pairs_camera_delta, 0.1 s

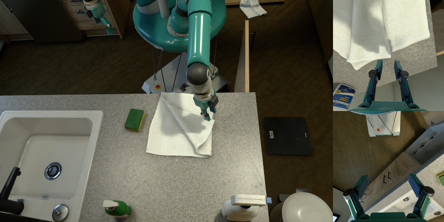R -280 -377 1121, 15 48 86, 64 62 -46, 96. L 171 9 972, 30 54 78, 61 -75 28, 30. Camera 1821, -15 -48 -86

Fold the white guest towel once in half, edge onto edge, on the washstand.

R: position x=+0 y=+0 z=+0 | L: position x=+14 y=+12 z=-3 rotation rx=-2.0 ry=-3.2 rz=-3.1
